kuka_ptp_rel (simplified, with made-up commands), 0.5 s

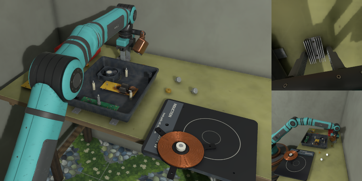R joints -27 41 55 0 84 94, 929 451 9, 0 0 -100, 92 39 0, 50. Base. Camera 175 -365 639, 57 56 -59, 71 -70 1

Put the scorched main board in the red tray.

PTP_REL {A1 0.02, A2 -0.39, A3 -2.29, A4 0.00, A5 2.65, A6 -0.02}
